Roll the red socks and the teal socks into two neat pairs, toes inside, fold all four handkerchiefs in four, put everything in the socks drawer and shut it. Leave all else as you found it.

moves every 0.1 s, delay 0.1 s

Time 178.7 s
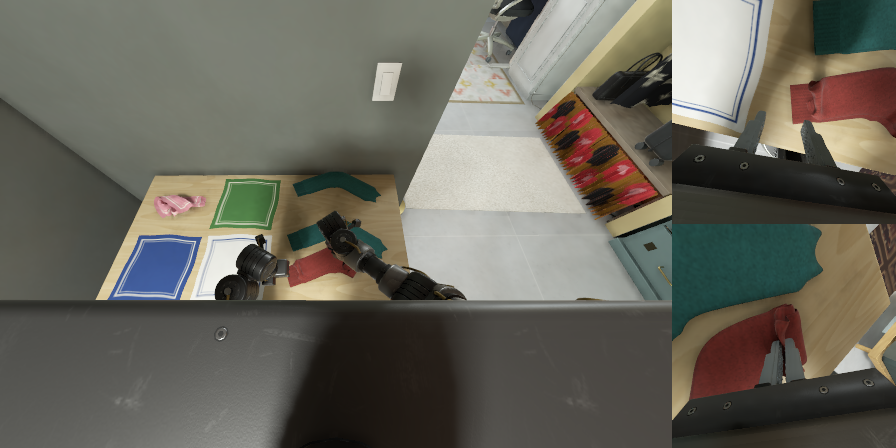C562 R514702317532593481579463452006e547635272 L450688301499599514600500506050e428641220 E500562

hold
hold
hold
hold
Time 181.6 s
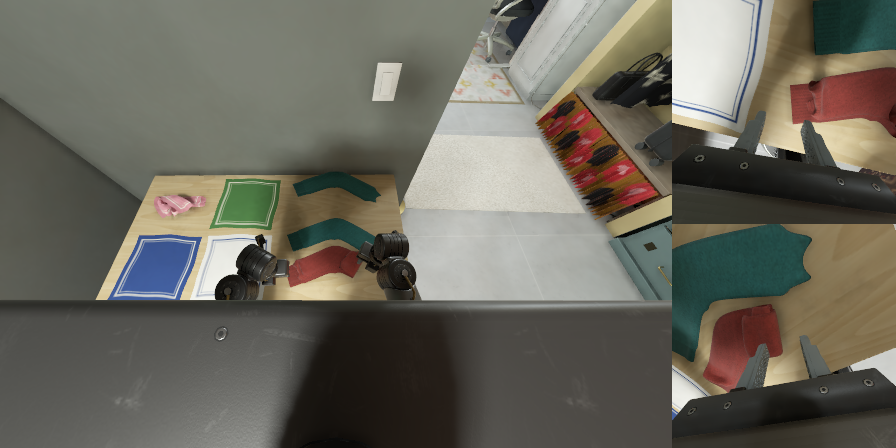C562 R528692309480598509588522458044e549641228 L450688301499599514600500506050e428641220 E500562

Re508502503
Re510502507
R500501500e508502508
Re508502509
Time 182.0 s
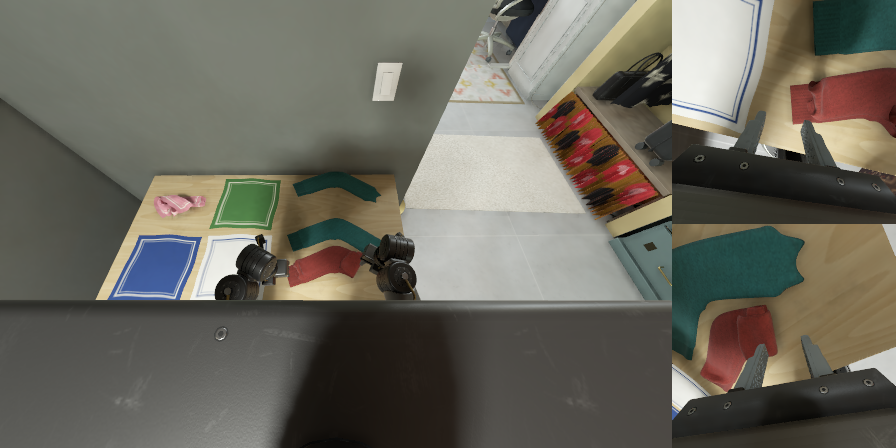C562 R528692309480598509588521458047e552642229 L450688301499599514600500507050e428641220 E500562

Re507502510
Re507502512
R501500500e506502512
R512498494501498503500e496499496
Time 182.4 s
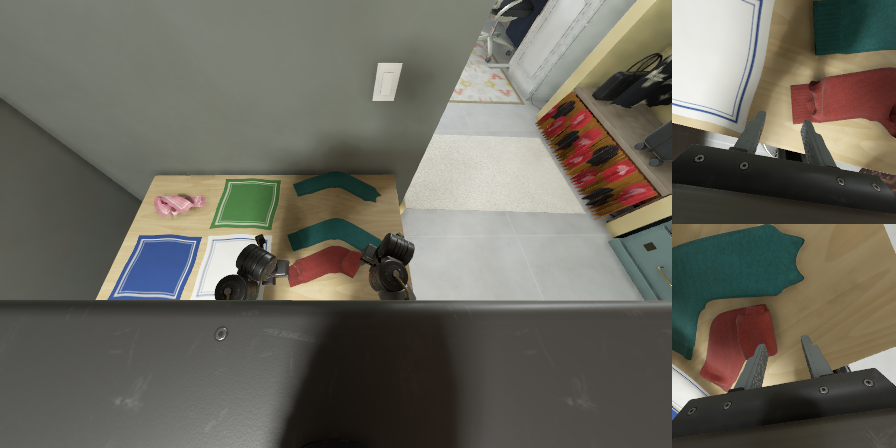C562 R528693309481598509588521458047e555642233 L450688301499599514600500506050e428641220 E500562

R527496485503497506500e479495477
R526497483503497505500e480495478
R513499490e495498494
Re506502504
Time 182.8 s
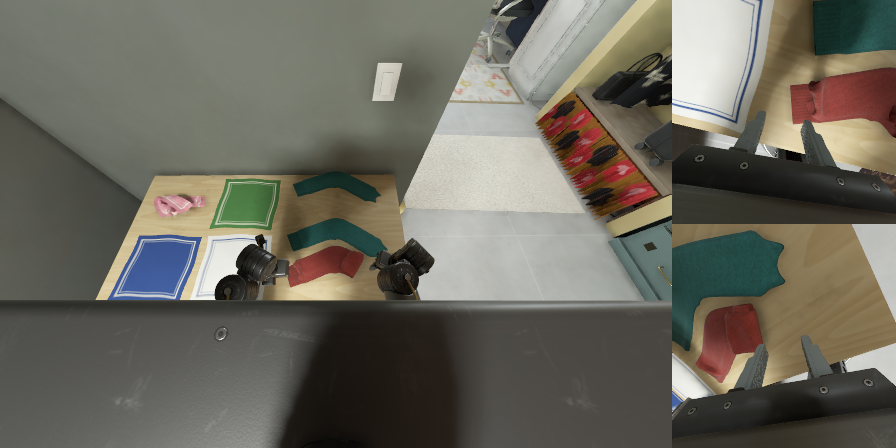C562 R537691304474596512588529462047e549641228 L450688301499599514600500507050e428641221 E500562

R510500496500499502503e504501502
R525498487502497505500e499500496
R527497483503497506500e498499493
R515498489e500500496
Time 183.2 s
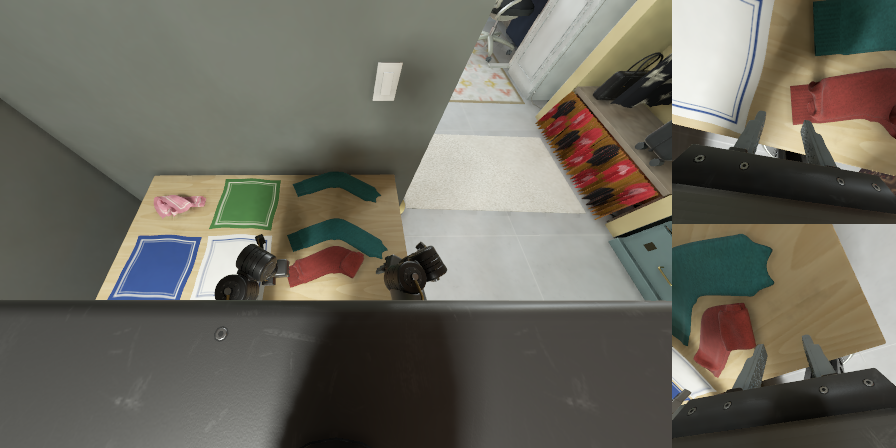C562 R543691300469594513588533465050e549641226 L450688301499599514600500506050e428641220 E500562

Re502500499
hold
hold
hold
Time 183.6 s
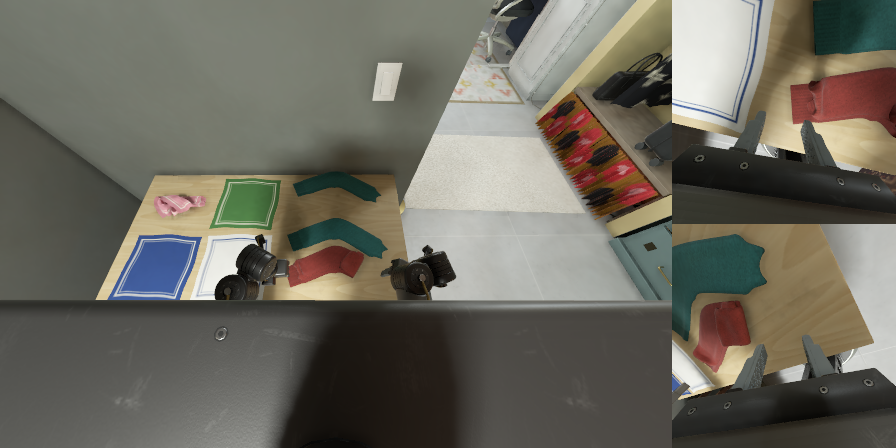C562 R545690299468594513587535466050e549641226 L450688301499599514600500506050e428641220 E500562

hold
hold
hold
L519501506500504500497
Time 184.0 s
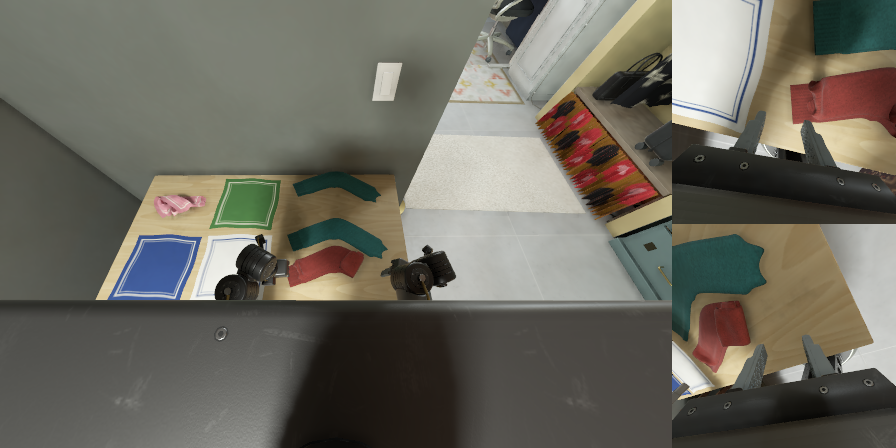C562 R545690299468594513587535466050e549641226 L450687301499599514600500506050e428641220 E500562

L539502511500508500500
L548503514500510500500
L549503514500510500497
R501500500 L550502513500510499500
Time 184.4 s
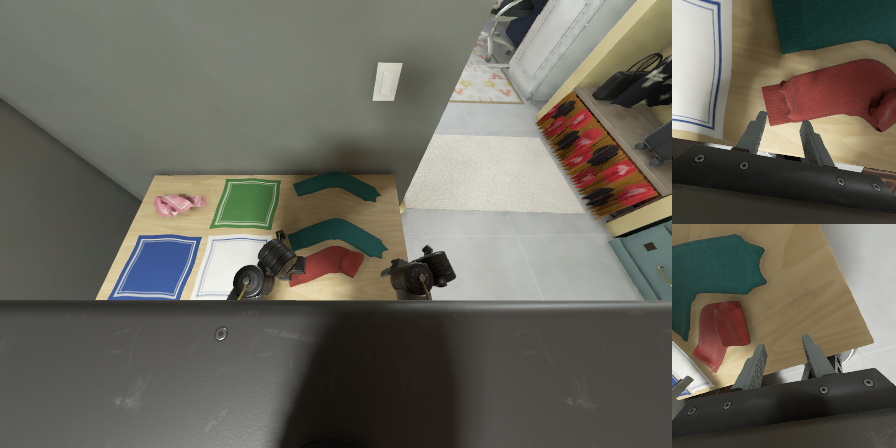C562 R545690299468594513587535466050e549641226 L468689306500599514600501494044e428643233 E500562

L549502513500510499500
L549502513500509499500
L545502512500509500500
L529501508e520498517
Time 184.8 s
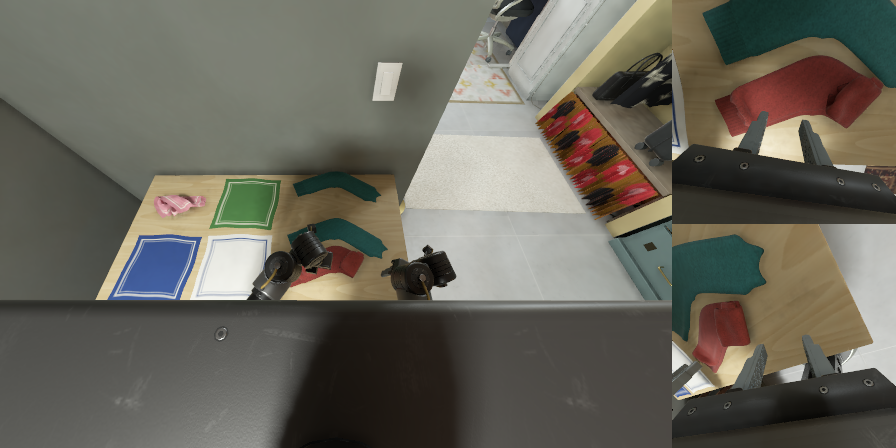C562 R545690299468594513587535466050e549641226 L488690311502599514598501480044e435643247 E500562

L511500503500502499497e516499505
Le512499498
hold
Le512499501
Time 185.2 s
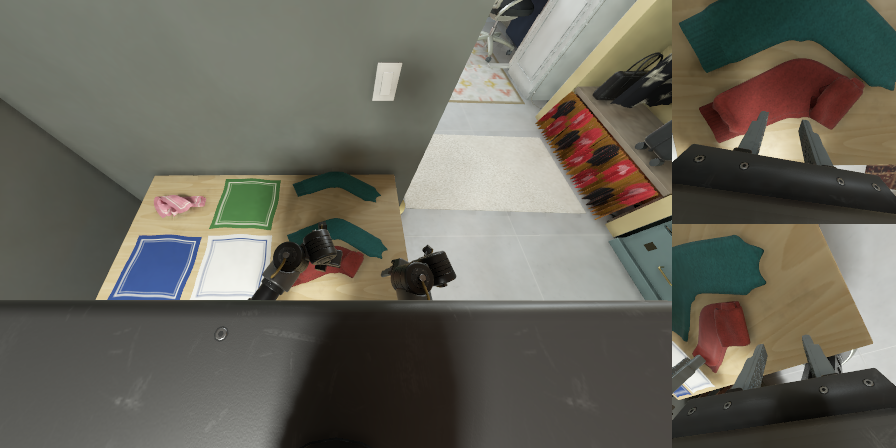C562 R545690299468594513587535466050e549641226 L490690312503599514598500479041e440642248 E500562

hold
Le515498504
Le517497506
Le517496506
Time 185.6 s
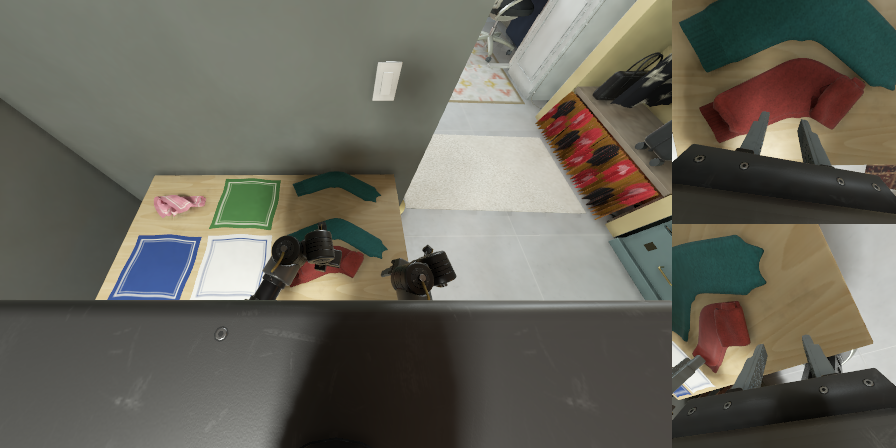C562 R545690299468594513587535466050e549641226 L490690312503599514598500479041e446642250 E500562

Le516496506
L510500503499502500500
L530501509499506500500
L544506510501511502500
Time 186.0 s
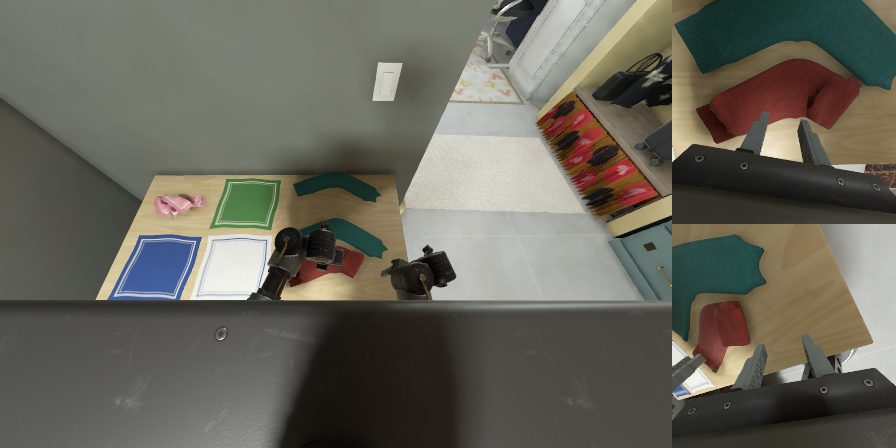C562 R545690299468594513587535466050e549641226 L494690313504599514597500477041e450641253 E500562

L546513506502513506500
L544520501503515508500
L543522500503516508500
L532522501503512507500
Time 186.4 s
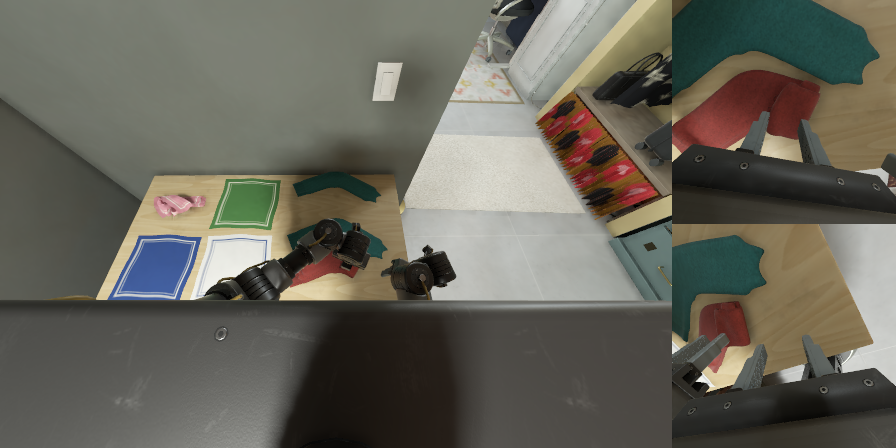C562 R545690299468594513587535466050e549641226 L515697315496598517589511456041e453632279 E500562

L517522501
L504521500500502500500
L499516499
L499509500
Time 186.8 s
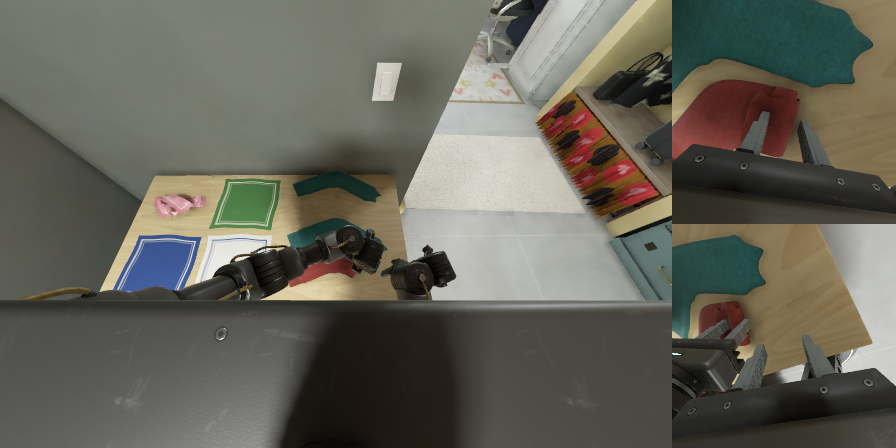C562 R545690299468594513587535466050e549641226 L519706315494598519586515451041e456628285 E500562

L500504500
L500502500500500500489
L497501501
L495501502500500499483
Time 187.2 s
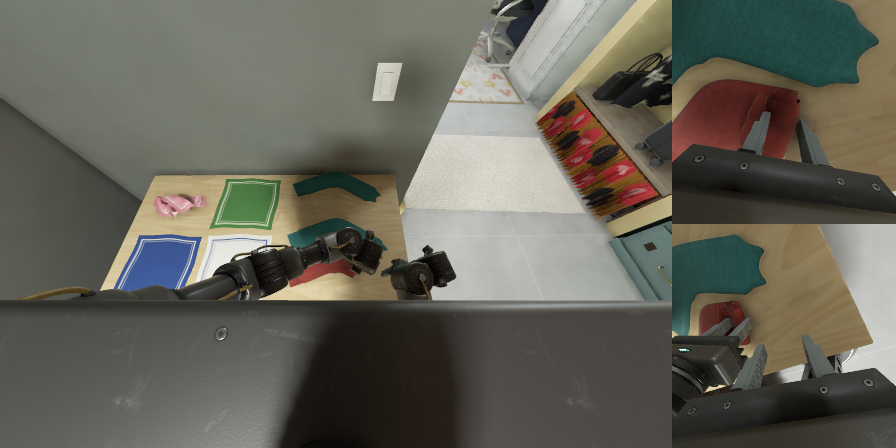C562 R545690299468594513587535466050e549641226 L518706316494598519586515451030e456628285 E500562

L495502503500500499500
L495502502500500500490
L494502503
L495502502500500500494
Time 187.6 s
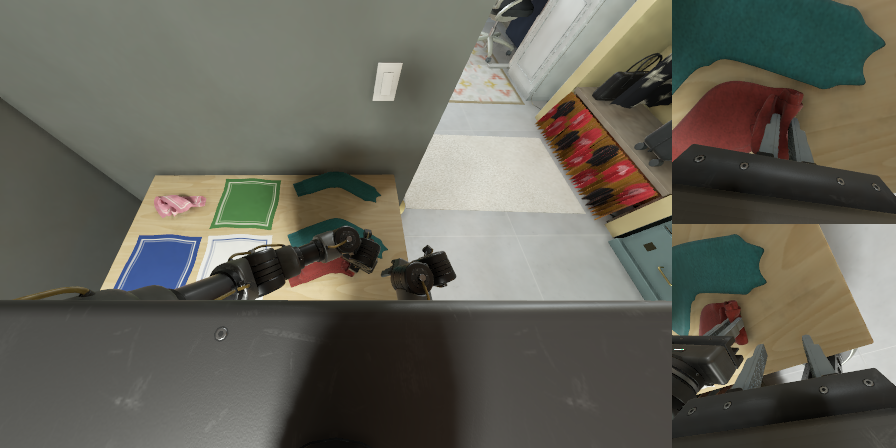C562 R545690299468594513587535466050e549641226 L517706317494598519586514451013e455628286 E500562

L495502502500500500494
hold
L497502501
hold
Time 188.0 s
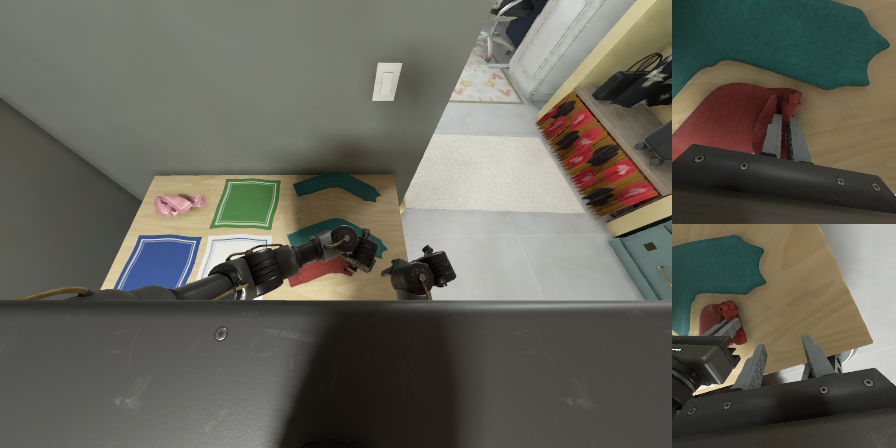C562 R545690299468594513587535466050e549641226 L516706318495598519586514451009e453628286 E500562

hold
hold
L498494500496500493500
L496486500492499487500
L493486501492497486500
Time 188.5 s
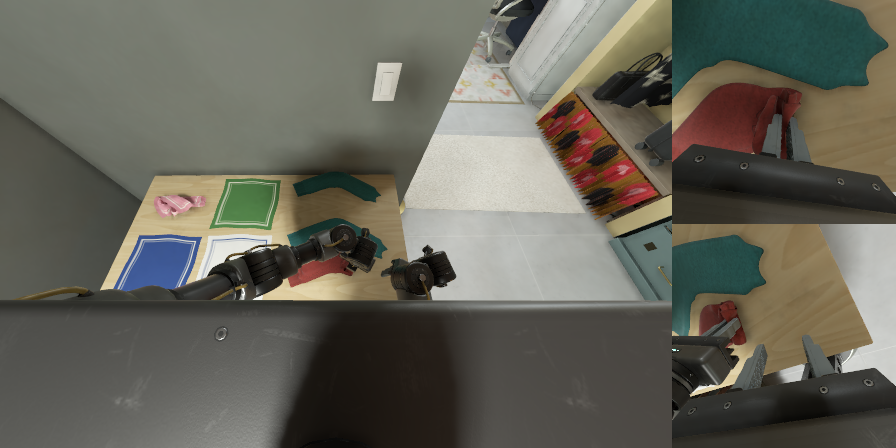C562 R545690299468594513587535466050e548641226 L515704317501599516587507451009e449630284 E500562

L492490501493495489500
L492493501494494491500e488504495
L493492501494493491500e489503496
L492493501493493491500
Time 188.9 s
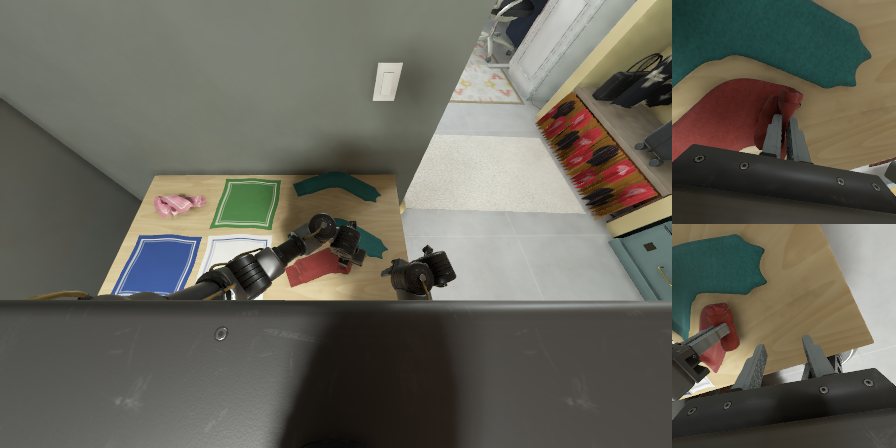C562 R545690299468594513587535466050e549641226 L512700318516599507590488458009e443632281 E500562

L492493501493493491500
L491496501494492489500
L489499502494492488500
L488500501494492487500
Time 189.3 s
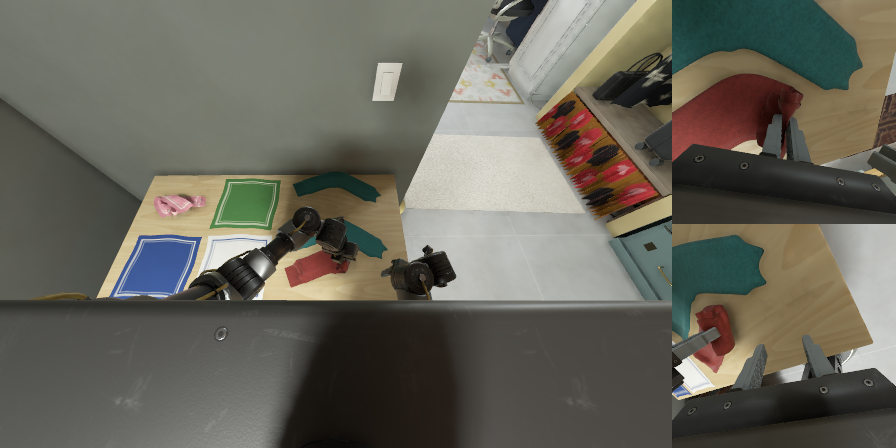C562 R545690299468594513587535466050e549641226 L508698318530595500591472470009e437634278 E500562

L489500502494492486500
L489500502494491486500
L488500502494491486500
L487503502495491485500
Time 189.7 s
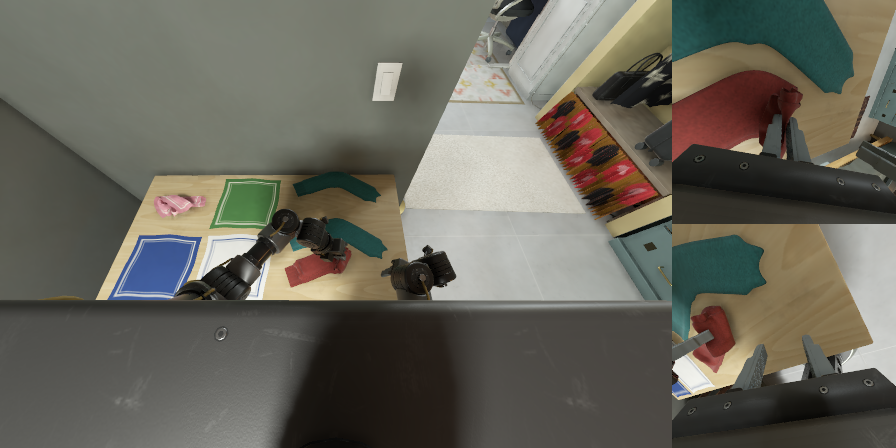C562 R545690299468594513587535466050e549641226 L504697319548588497586452484009e429636273 E500562

L486507502496491484500
L485509502497491484500
L486509502497492485500
L491506502498494490500
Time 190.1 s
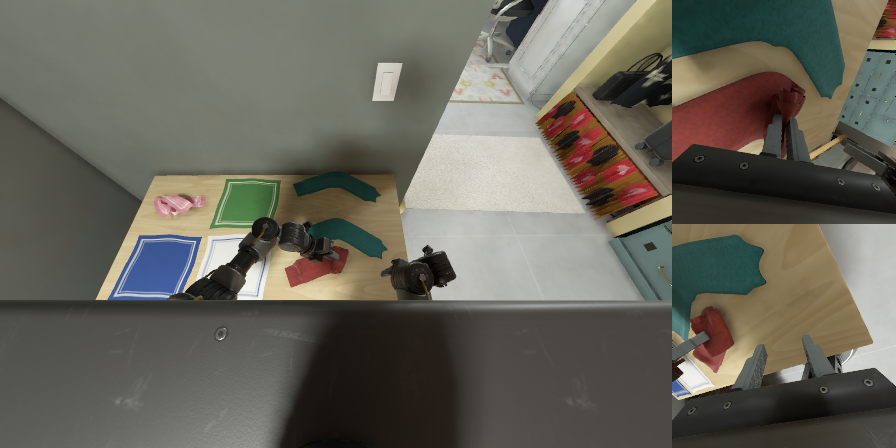C562 R545690299468594513587535466050e549641226 L498700320566575499575434497008e423638267 E500562

hold
hold
hold
hold
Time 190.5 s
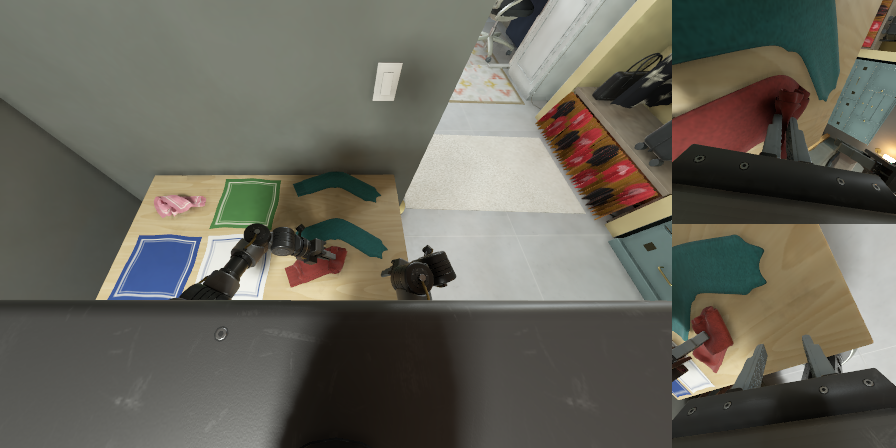C562 R545690299468594513587535466050e549641226 L496701320571571501571429501008e422638266 E500562

hold
hold
hold
hold
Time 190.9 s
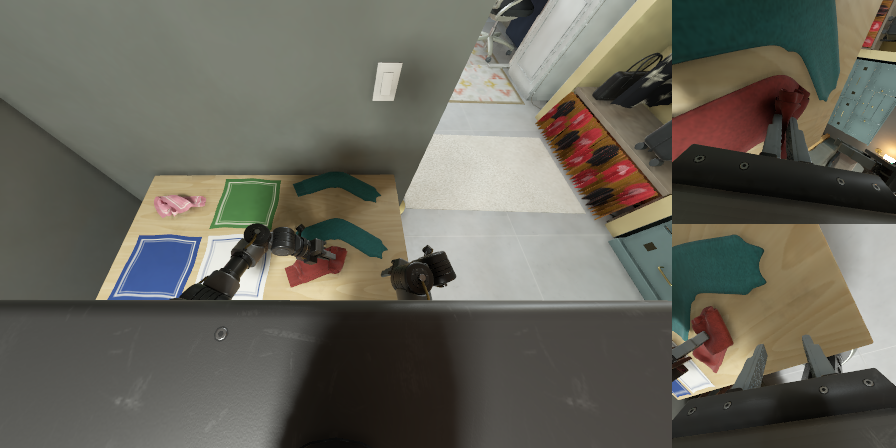C562 R545690299468594513587535466050e549641226 L497701320571571501571429501008e422638266 E500562

hold
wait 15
L497499500500500505511
L494499500500500510522
L492498499500500514500
